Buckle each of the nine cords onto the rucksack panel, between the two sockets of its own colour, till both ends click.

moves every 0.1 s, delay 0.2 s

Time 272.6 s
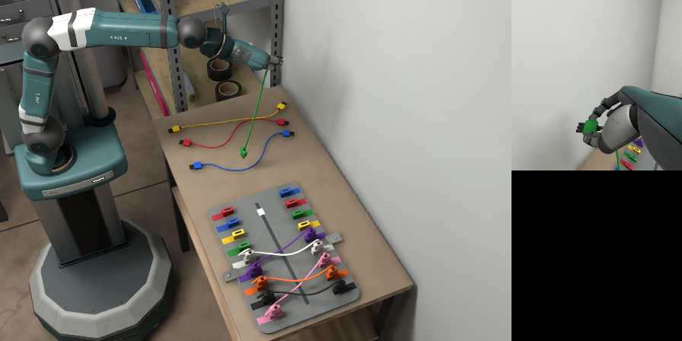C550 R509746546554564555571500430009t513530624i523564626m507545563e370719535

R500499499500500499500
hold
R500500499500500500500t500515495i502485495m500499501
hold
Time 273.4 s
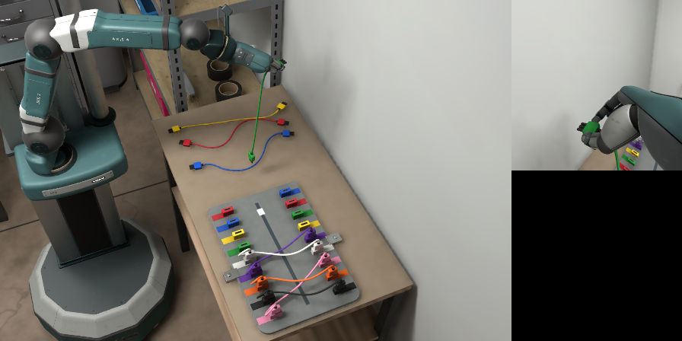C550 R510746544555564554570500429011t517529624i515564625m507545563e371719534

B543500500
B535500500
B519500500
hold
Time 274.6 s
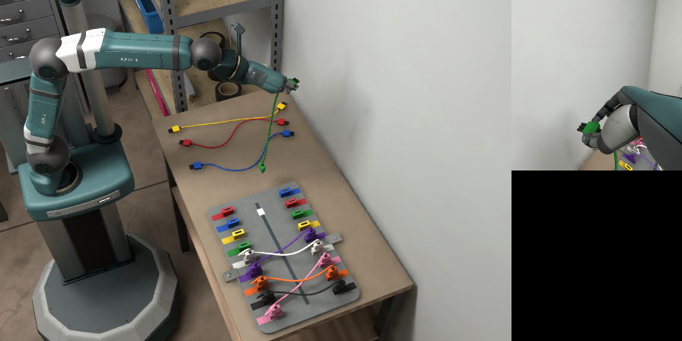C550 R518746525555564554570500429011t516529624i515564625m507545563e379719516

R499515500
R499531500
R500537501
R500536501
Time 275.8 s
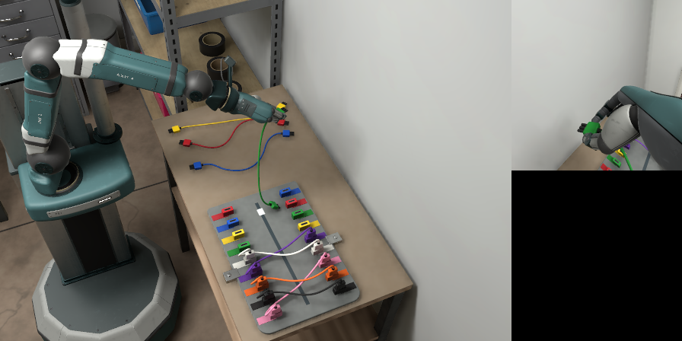C550 R509770522555565552569500428011t515529624i515564625m507545563e373717515

R451515479495502505500t503525491i504475490
R453518479493500507500t503528489i505472488
R458522480490498509500t504531487i506469486
R463525482488495512500t503532487i506468485
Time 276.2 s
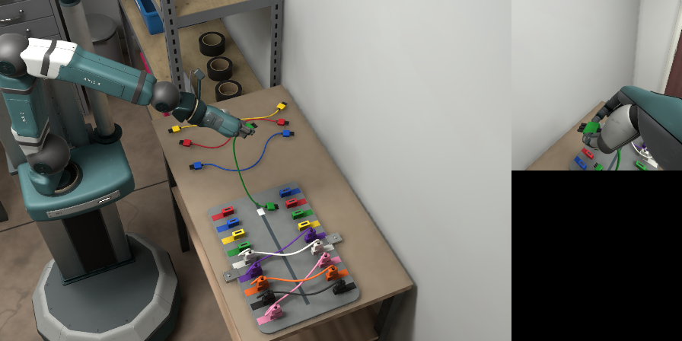C550 R488776513554569548566499425010t516529624i515564625m507545563e355715515

R470526485487493513500
R477525487487491512500t504531487
R484525491487489511500
R488526493488488510500t504529489i504471487
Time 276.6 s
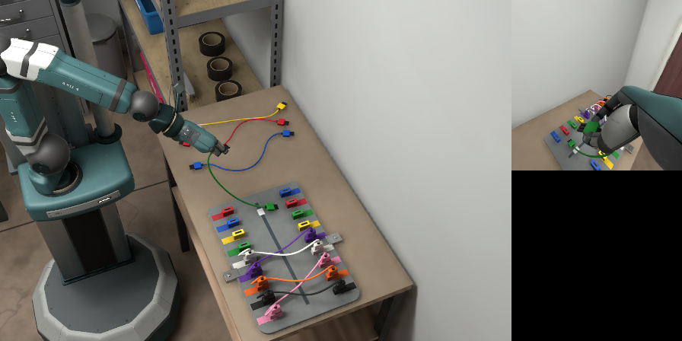C550 R472787506540583538571498430010t515530624i516564625m507545563e346716517

R493525496488487508500t504526491i504473489
R496525499488486507500t502518494i502480493m500501499
R499525501489486506500t502514496i502485495
R501524503489486505500
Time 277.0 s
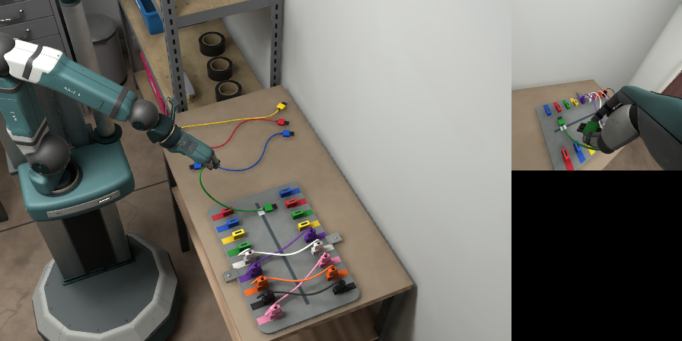C550 R466798503522594527583497444010t516530624i516564625m507545563e349715517

R501524504489485504500t501515496
R502524503489485504500
R502523503489485504500
R503523502489485503500
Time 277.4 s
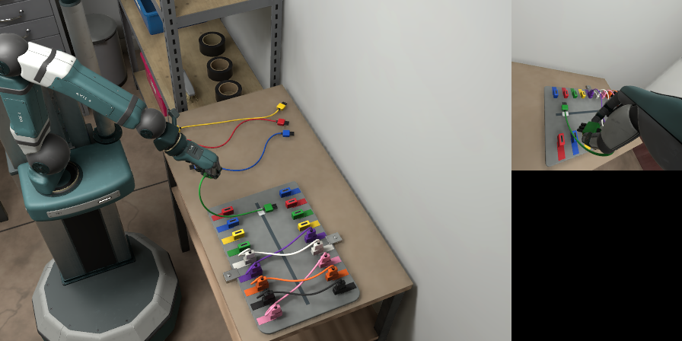C550 R465809503509599514593496464011t516529624i515564625m507546562e356715515

R504522500489485503500
R507521497489485502500
R510519493488485501500
R512517488487486501500t501518495i502483495m500499501
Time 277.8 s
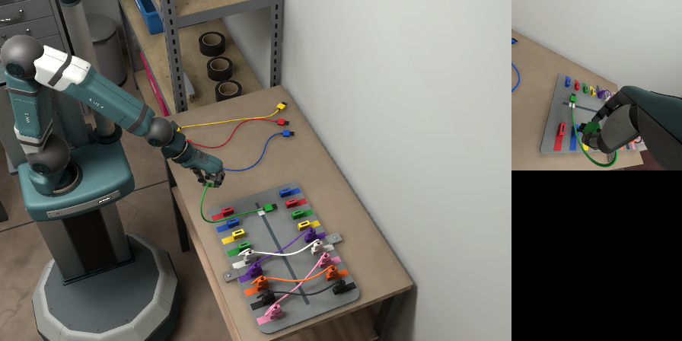C550 R466819503502600498599497487012t516529624i515564625m507546562e365716514

R516515482487486500500
R519513478486487499500t502521493i504480493
R521511475486488498500t502523492i504476491
R521511474485488498500t503526490i505473489
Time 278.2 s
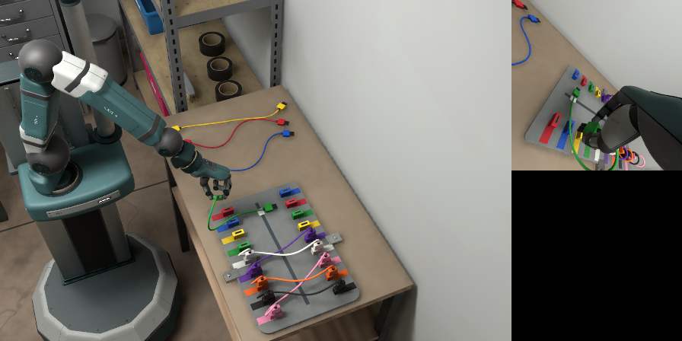C550 R471827497503598480600499510011t516529624i515564625m507545562e375718512

R521512473485488498500t503529488i505470487
R521513473485488499500t503532487i506468485
R518518477486490499500
R514523481489492499500
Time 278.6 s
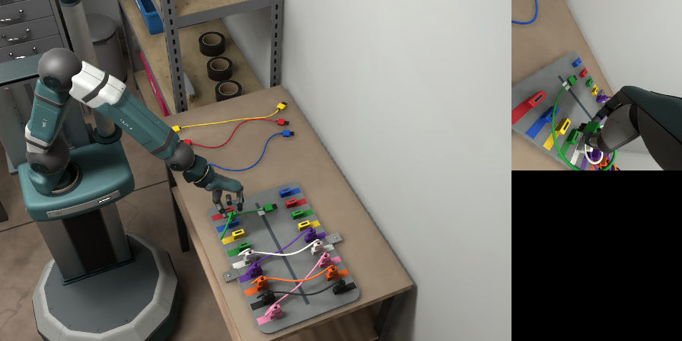C550 R481832485511591460596501528010t516530624i515564625m507545563e386722508

R508523489493495499500
R503520496t503529488i505471487
R500512499500500500500t502522492i503477491m500501499
Rt501514496i502485495
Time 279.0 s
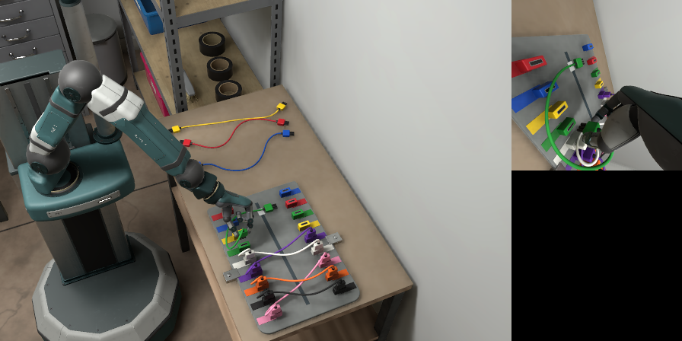C550 R488841477517584448592505539010t516530624i516564625m507545563e396727505

hold
hold
R499500501499499499500m500500501
R499501501
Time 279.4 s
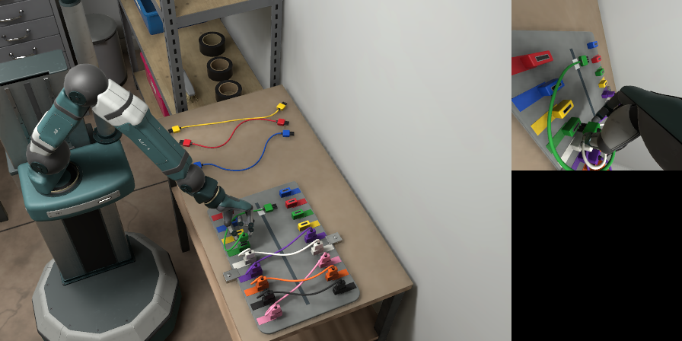C550 R488844477517584448592505539011t516529624i515564625m507546562e399729504

R499501500499499499500
R499501500499499500500
R499502500499499500500
R499503500
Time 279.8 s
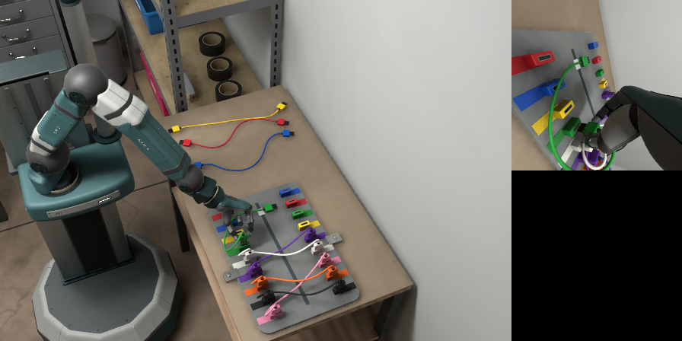C550 R488844477519583447591505540011t516529624i515564625m507546562e399729504

R500503500
R500503500
R500503500
R500503500
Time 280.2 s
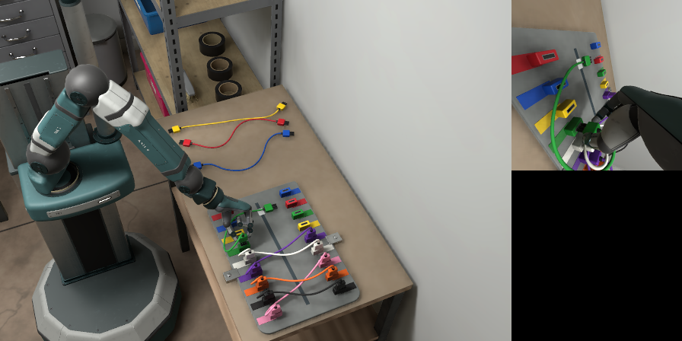C550 R487845477519582447591505541011t516529624i515564625m507546563e399729504

R500503500500500499500
R499504500500500498500
R499504500
R500504500500501499500t501517495i503483495
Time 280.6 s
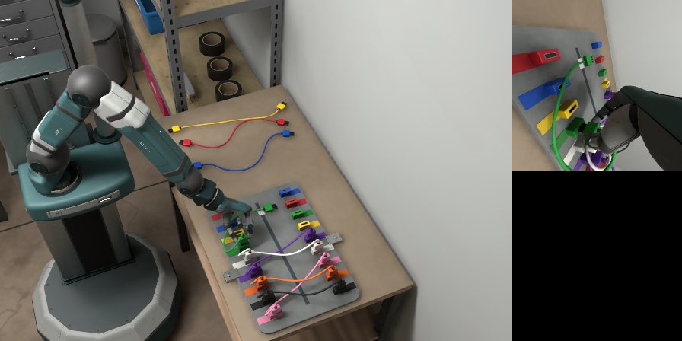C550 R488846477520582446591505541011t516529624i515564625m507546563e400730504

Rt502520494i504480493
Rt502524492i504477491
R499502500500500500500t503526490i504473489
Rt504529488i505471487
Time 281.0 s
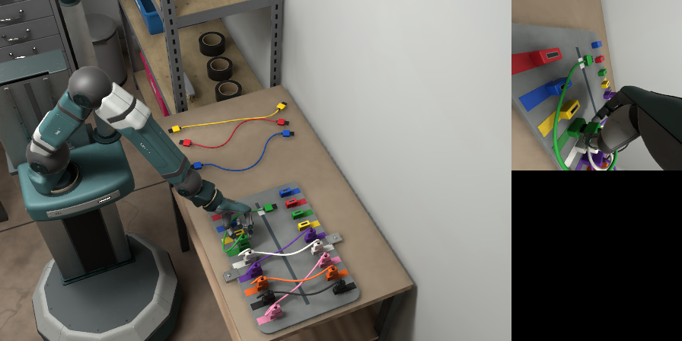C550 R488847477521582446591503540011t515529624i515564625m507546563e401730504

Rt503532487i503467485
Rt501531487i498467484
R500503501i504467485
Rt505531487
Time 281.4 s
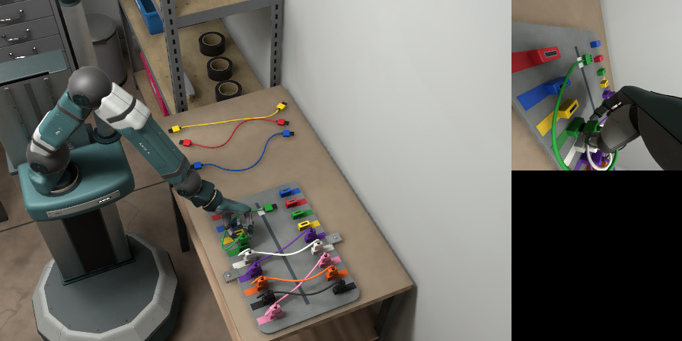C550 R487847477522582446592502540010t516531624i517565626m507546563e401730503

R500503500500500500500
R499505499500501497500
R499507498500501495500
R499508498500501496500
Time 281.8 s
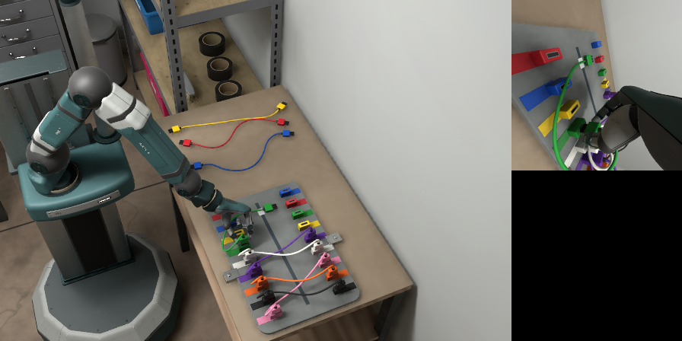C550 R487847477522582446592502540010t515530624i515564625m507546563e401730503

R500509498500501497500
R500510499500501498500
R500512499500501499500
R500513498500501499500
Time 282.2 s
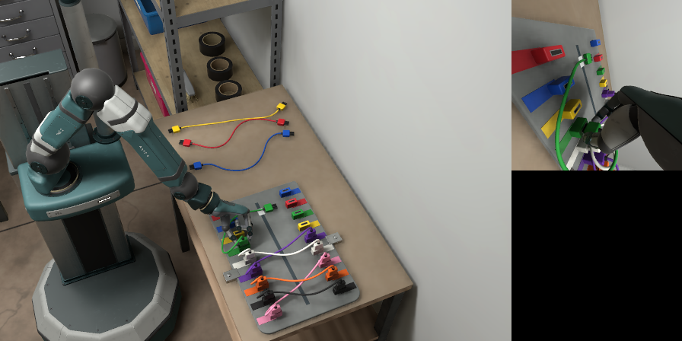C550 R487849477526580446592496539010t515530624i515564625m507546563e402731503

R500514498t505531487
R501516498500500500500
R501515498500500500500
R500512498
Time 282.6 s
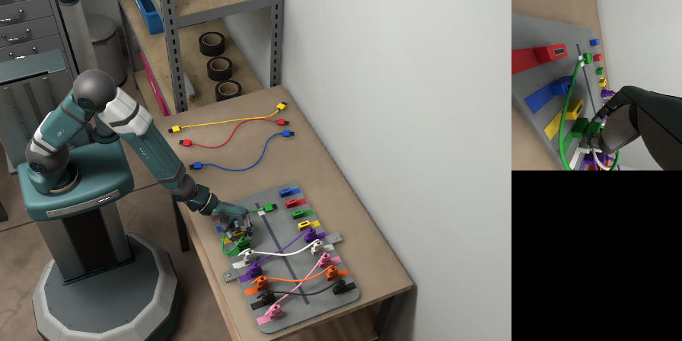C550 R487850477528579445592493538010t513531624i515565625m507546563e404732502

hold
hold
R502508499t505520493i504477492
R502504499t501505499i501494499
R502503499t500498500i500501500
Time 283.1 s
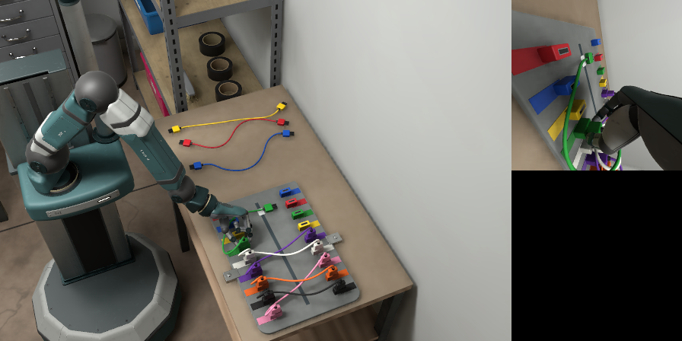C550 R487851477529578445592492538009t511532623i515566625m507546563e405733502

R502502499t500497500i500503500
R502501499t500493500i500506500m500500501
R501498500t502489501i500509500m500499505
R497489505500499500500t503489501i500506500m499499506
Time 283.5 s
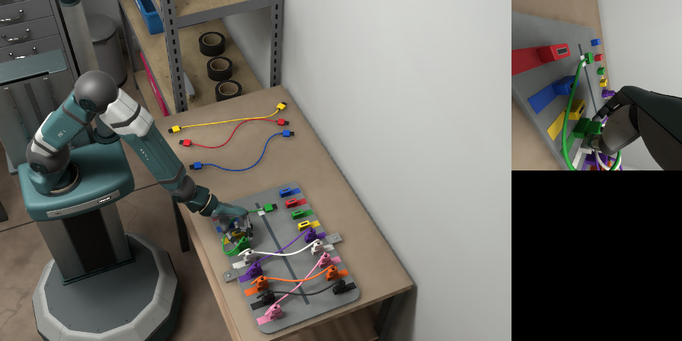C550 R487851476528579445592493538012t511530623i515568626m507546563e404733502

R494482510501499499500t503494501i500502500m499500506
R496478512505502498500m500500506
R500478511510506497500m500499505
R504482508513509496500t501501500m500500502
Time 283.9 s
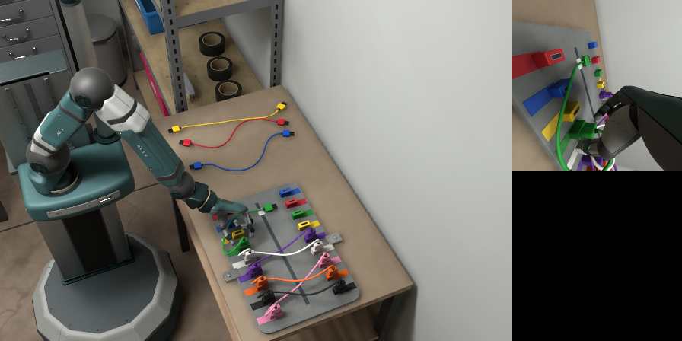C550 R486847478529579446592493539026t514519624i515575626m506545568e401730504

R506487505514510495500m500500502
R508491503514511495500i500499500m500500502
R508493502515511495500m500500501
R508494501515511494500m500499501
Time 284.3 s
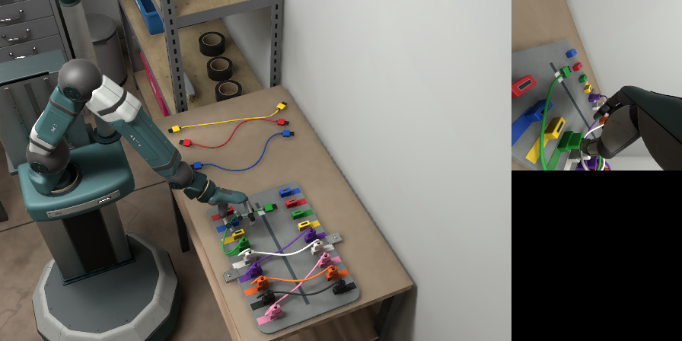C550 R487839482528586457595481526026t515519624i515575626m506544572e395726506

R508493501514510494500
R508493501514510495500
R507494501515510495500
R507494501515510495500
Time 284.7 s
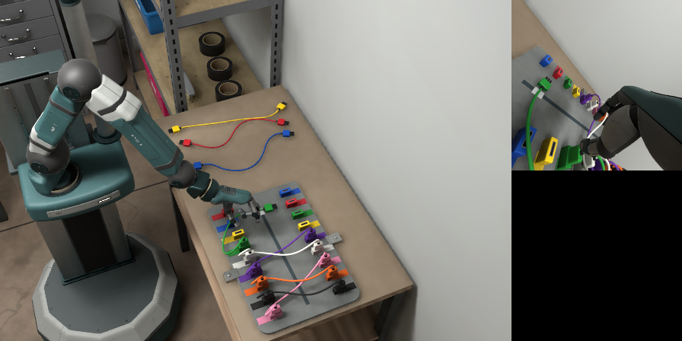C550 R491836484530591472595470505025t515519624i515574626m506543574e395726506

R508494501514510494500
R508494502515510494500
R507494502515510495500
R507494501515509495500
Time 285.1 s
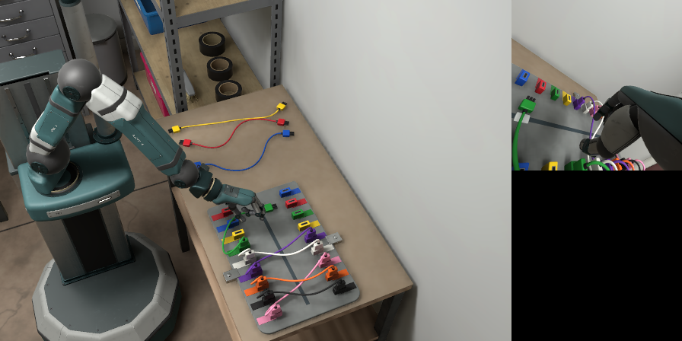C550 R495834485534593488592464483025t515519624i515574626m506543574e395726506

R507494501515509494500
R507495501515509494500
R507495501515509495500
R506495501514508495500
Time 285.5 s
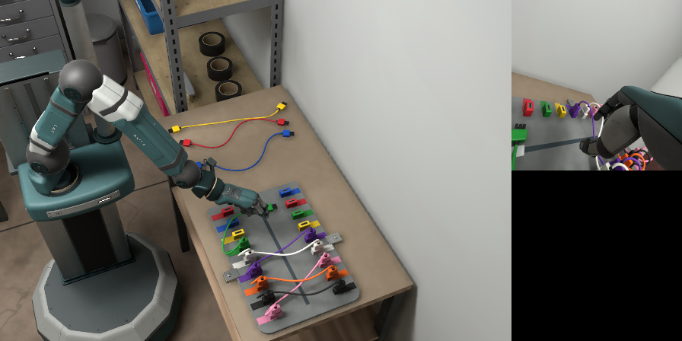C550 R498831486541591503585463461025t515519624i515574626m506543574e396727505

R505496501513507495500
R504497501510506496500
R503498501507504497500
hold
